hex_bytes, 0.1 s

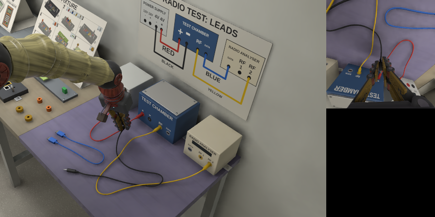R -62 837 861, 16 95 27, -92 5 38, 10. Camera 918, 6 66 75, 100 -9 0

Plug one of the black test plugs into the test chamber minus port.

7C97E781E7F98788BDFFF
